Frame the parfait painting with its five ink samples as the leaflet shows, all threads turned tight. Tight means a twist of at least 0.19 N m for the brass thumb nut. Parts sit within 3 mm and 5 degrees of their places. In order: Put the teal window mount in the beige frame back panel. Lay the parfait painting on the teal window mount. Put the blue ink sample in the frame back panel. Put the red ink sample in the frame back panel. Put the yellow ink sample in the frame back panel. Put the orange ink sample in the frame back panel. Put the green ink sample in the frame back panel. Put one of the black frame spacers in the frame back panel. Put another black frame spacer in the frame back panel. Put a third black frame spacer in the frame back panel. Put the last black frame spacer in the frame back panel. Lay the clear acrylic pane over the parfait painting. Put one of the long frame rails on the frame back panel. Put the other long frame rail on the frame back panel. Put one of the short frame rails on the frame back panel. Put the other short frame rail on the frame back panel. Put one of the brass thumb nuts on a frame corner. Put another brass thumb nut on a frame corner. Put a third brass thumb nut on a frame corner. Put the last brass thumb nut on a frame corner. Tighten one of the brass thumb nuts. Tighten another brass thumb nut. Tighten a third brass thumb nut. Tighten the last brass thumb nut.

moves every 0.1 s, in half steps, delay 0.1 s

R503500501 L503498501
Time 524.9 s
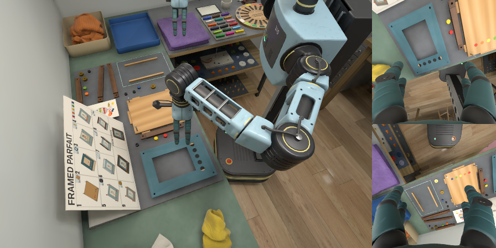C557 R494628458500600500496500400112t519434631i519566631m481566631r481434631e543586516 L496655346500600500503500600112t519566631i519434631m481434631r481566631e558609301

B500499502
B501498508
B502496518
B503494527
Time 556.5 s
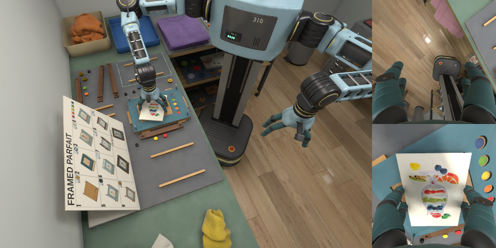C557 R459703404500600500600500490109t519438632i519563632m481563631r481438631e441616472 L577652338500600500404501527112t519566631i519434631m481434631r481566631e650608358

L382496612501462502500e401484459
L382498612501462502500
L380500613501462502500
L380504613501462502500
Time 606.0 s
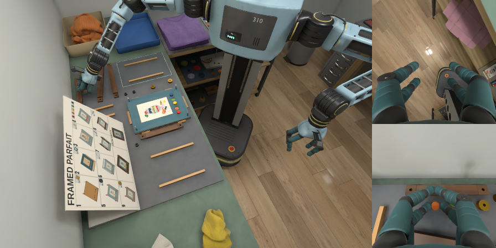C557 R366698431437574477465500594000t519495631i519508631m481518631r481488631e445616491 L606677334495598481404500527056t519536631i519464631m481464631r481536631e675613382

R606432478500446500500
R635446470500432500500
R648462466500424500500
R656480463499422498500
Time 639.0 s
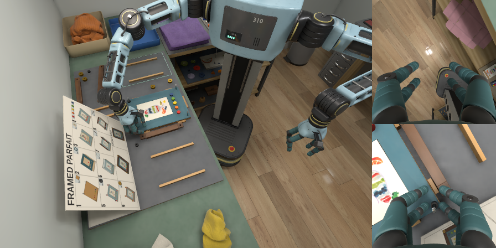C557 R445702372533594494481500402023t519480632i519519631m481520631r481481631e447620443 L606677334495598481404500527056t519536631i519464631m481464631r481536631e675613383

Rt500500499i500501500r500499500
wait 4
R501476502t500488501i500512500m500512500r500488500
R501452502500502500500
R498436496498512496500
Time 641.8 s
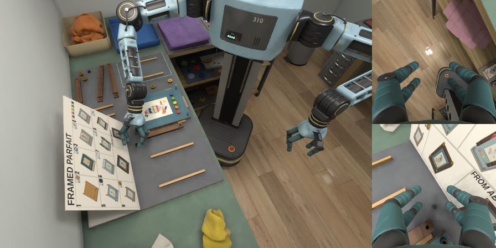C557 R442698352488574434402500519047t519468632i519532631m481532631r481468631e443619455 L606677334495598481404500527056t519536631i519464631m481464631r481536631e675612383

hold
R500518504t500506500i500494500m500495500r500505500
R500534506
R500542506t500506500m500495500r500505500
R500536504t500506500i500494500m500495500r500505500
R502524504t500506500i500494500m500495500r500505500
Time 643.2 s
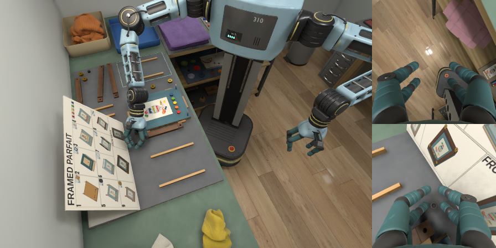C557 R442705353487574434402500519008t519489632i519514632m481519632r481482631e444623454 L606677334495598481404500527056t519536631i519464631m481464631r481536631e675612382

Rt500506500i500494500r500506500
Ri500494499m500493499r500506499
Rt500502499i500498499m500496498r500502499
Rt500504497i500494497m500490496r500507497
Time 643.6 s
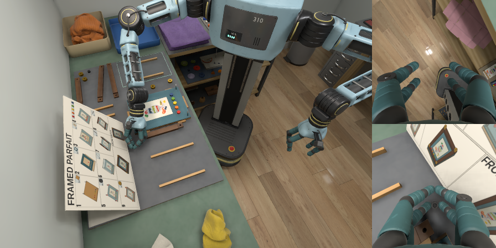C557 R442705353487574434402500519000t519494632i519508632m481517632r481487632e444623454 L606677334495598481404500527056t519536631i519464631m481464631r481536631e675612382

R503500501t500503498i500495498m500492497r500505498
R503488501i500495498
R503472501500500500500
R507450506500496500500
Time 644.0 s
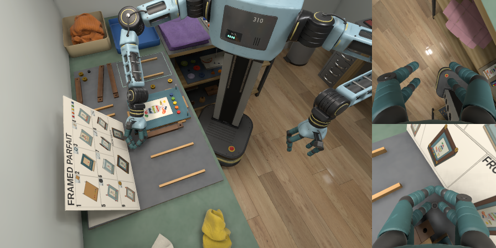C557 R442705353487574434402500519000t519495631i519508631m481515631r481487631e444623454 L606677334495598481404500527056t519536631i519464631m481464631r481536631e675612382

R517436515500490500500e490460524
R545428535500476500500e488454544
R576430557500460500500e487450564
R605444575500446500500
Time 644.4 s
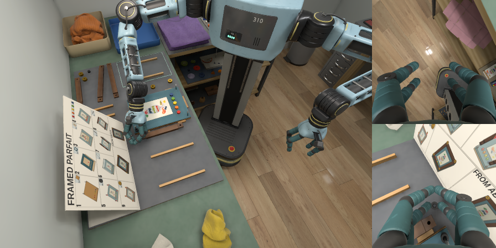C557 R445696355491574434401499513000t519495631i519508631m481515631r481487631e442617458 L606677334495598481404500527056t519536631i519464631m481464631r481536631e675612383

R620462586500438500500e496480580
R626480590501432497500e500496574
R629490591501430497500e503504566
R629498591501432497500e507512553
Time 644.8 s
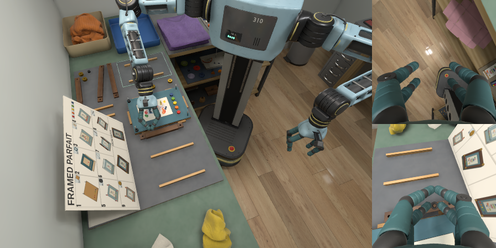C557 R466688371516574435403499476000t519495631i519508631m481515631r481487631e441613474 L606677334495598481404500527056t519536631i519464631m481464631r481536631e675613382

R628502590499432498500e505508543
R623504587499434498500
R615506584501438497500i500496498
R596512570502448499500
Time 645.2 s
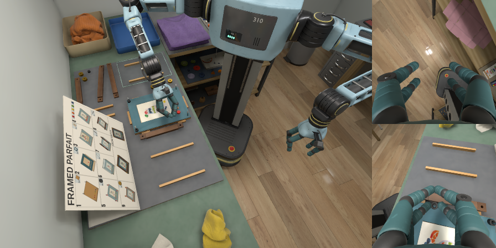C557 R487688386539574445419499441000t519495631i519508631m481515631r481487631e442614481 L606677334495598481404500527056t519536631i519464631m481464631r481536631e675613382

R574516554502460499500
R544514534502476499500
Rt500502499
R508502508i500497498
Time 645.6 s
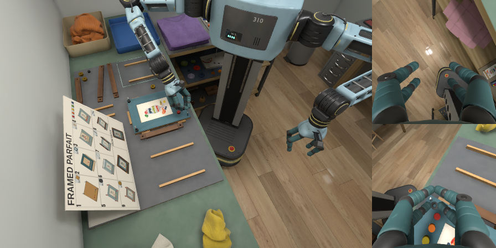C557 R499690395550575456434499425000t519495631i519508631m481515631r481487631e442615481 L606677334495598481404500527056t519536631i519464631m481464631r481536631e675613382

hold
hold
hold
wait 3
R508502494
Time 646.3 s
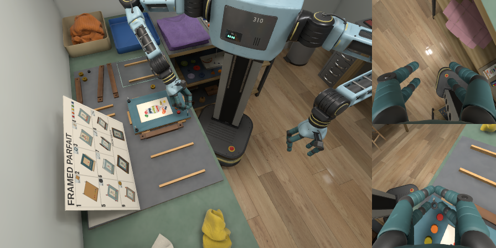C557 R500690395550575456434500425000t519495631i519508630m481515631r481487631e442615481 L606677334495598481404500527056t519536631i519464631m481464631r481536631e675613382

R519502488
R522504484
R519504488
R510506494
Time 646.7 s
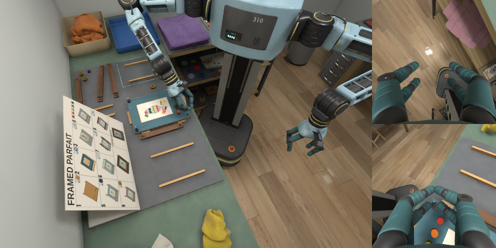C557 R502691393550575456434500424000t519495631i519508630m481515631r481487631e442616476 L606677334495598481404500527056t519536631i519464631m481464631r481536631e675613382

R506506500
R501508502
R501512502
R499522503
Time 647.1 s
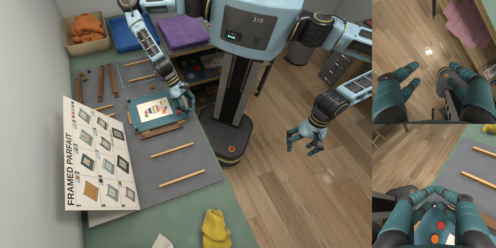C557 R503692392550575456434500425000t519495631i519508630m481515631r481487631e441616475 L606677334495598481404500527056t519536631i519464631m481464631r481536631e675613382

R501532502
R501540502
R501542502
R501532502
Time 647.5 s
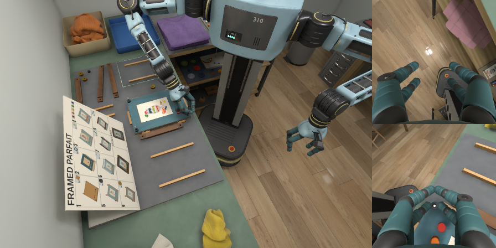C557 R503698392550575456434500424000t519495631i519508630m481515631r481487631e441618472 L606677334495598481404500527056t519536631i519464631m481464631r481536631e675613382

R499520503
hold
hold
hold
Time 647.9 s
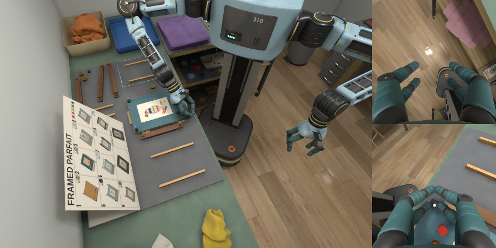C557 R503701392550575456434500425000t519495631i519508630m481515631r481487631e441619471 L606677334495598481404500527056t519536631i519464631m481464631r481536631e675613382

hold
Rt500497500i500500499m500496499r500502499
Rt500490500i500508500m500501499r500497499
Rt500485501i500512501m500505500r500494500
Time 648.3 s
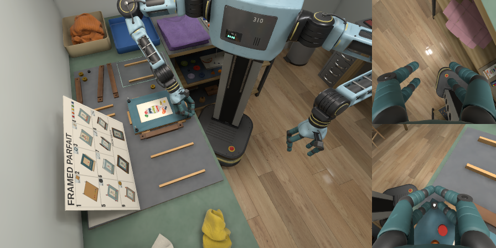C557 R503701392550575456434500425000t519493631i519508630m481515631r481486631e441619471 L606677334495598481404500527056t519536631i519464631m481464631r481536631e675613382

Rt500487500i500512501r500494499
Rt500493500m500505500r500495500
Ri500503500m500502500r500498500
hold
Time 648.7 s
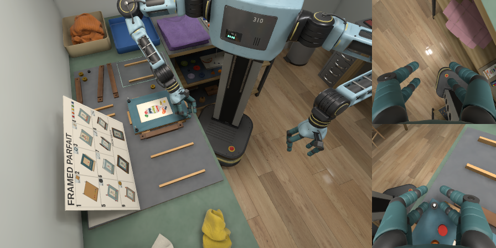C557 R503701392550575456434500425024t519480631i519520631m481520631r481480631e441619471 L606677334495598481404500527056t519536631i519464631m481464631r481536631e675613382

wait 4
R501476502t500488500i500512500m500512500r500488500
R497456503
R478448514498510501500
R452460531498524501500
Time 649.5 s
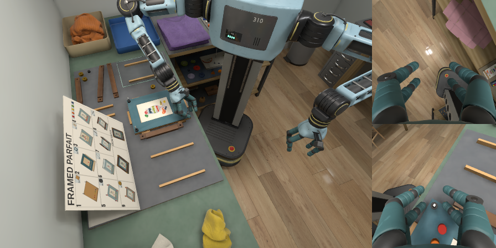C557 R503697392550575456434500425043t519470631i519529631m481529631r481471631e442617475 L606677334495598481404500527056t519536631i519464631m481464631r481536631e675613382

R414476553499542498500
R383486568499556498500
R365492578500566500500
R359496582500570500500
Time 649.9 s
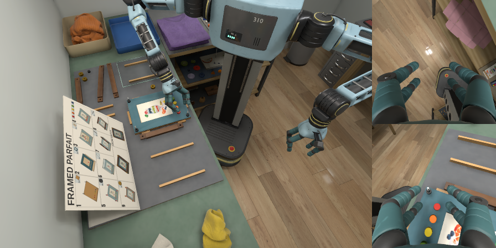C557 R487693400538574445418500443048t519468631i519532631m481532631r481468631e448615499 L606677334494598481404500527056t519536631i519464631m481464631r481536631e675613382

R357498583500570500500e580484620
R353500585500570500500e582488603
R353500585501572502500e578492584
R353500585501572502500e570498564
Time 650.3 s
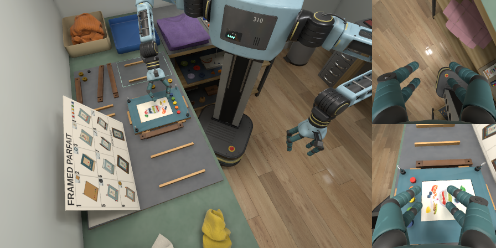C557 R462692414513574434402500481048t519468631i519532631m481532631r481468631e461613518 L606677334495598481404500527056t519536631i519464631m481464631r481536631e675612382

R353500585501572502500e560500551
R351500586500572500500e554510541
R352500587500572500500e545520531
R352500587501572502500e541534526
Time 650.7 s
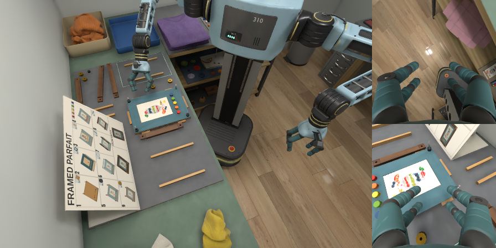C557 R437692427485574435403500523048t519468631i519532631m481532631r481468631e470613525 L606677334495598481404500527056t519536631i519464631m481464631r481536631e675613382

R354500587501572502500e531540517
R352498587501572502500e523552508
R353500589501572502500
R354500587501572502500
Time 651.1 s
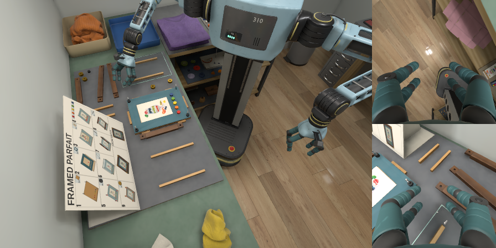C557 R411692442460574446420500560048t519468631i519532631m481532631r481468631e474621527 L606677334495598481404500527056t519536631i519464631m481464631r481536631e675613382

R354500587501572502500
R356498586501572502500
R358500585501572502500e458536461
R360502584501570502500e447530451
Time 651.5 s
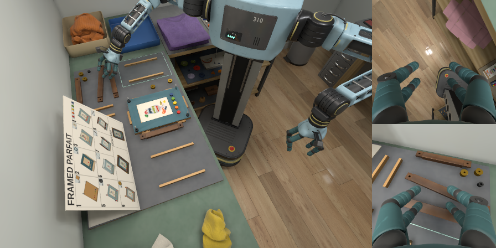C557 R386693457442575467451501587048t519468631i519532631m481532631r481468631e470627523 L606677334495598481404500527056t519536631i519464631m481464631r481536631e675613382

R364508580501568502500
R374512576503564503500
R396520563503552503500
R424524547503540503500
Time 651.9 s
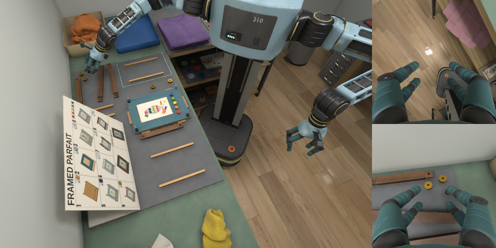C557 R363695470434575491487501599048t519468631i519532631m481532631r481468631e459628512 L606677334495598481404500527056t519536631i519464631m481464631r481536631e675613382

R455516527
hold
R493496505501504502500
hold
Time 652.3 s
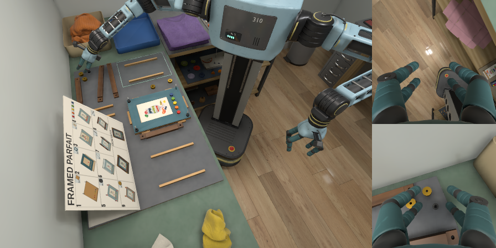C557 R356698475433574500500500600048t519468631i519532631m481532631r481468631e455627507 L606677334495598481404500527056t519536631i519464631m481464631r481536631e675613382

hold
hold
hold
hold
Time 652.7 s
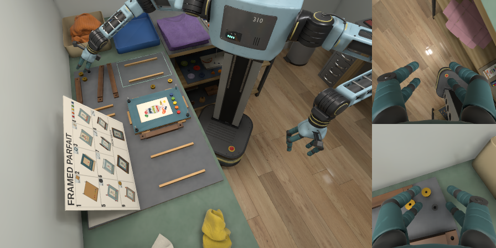C557 R355698475433574501501500600048t519468631i519532631m481532631r481468631e454627507 L606677334495598481404500527056t519536631i519464631m481464631r481536631e675613382

hold
R503496501
hold
hold
R503498501
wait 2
R504514505t500505500i500495500m500495500r500505500e484464487
R507532506e471444471
